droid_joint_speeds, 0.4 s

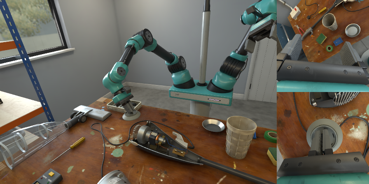R joints 1 47 69 17 60 90, 745 -228 114, 9 57 -82, 99 -17 -1, 5. L joints -12 -6 122 -45 23 166, 525 298 409, 75 -11 -66, -56 -64 -53, 94. Camera 1312 214 540, -76 -50 -41, -51 85 -11

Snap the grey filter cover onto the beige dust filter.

[-0.38, -0.11, 0.15, -0.10, -0.22, 0.52, 1.00, 0.00, 0.00, 0.00, 0.00, 0.00, 0.00, 0.00]
